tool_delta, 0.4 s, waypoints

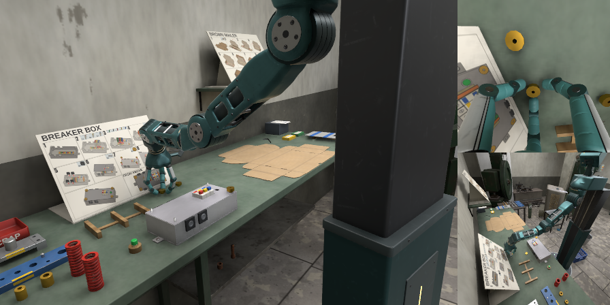R -270 416 1043, 0 100 -1, 11 -1 -99, 33, tips 0 -25 152, 22 13 152, -21 12 152. Base. Camera 433, -1 27 96, 100 6 0

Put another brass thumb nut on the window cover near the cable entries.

R500500500500500500492t500504500i496498500m503498500 B500500500
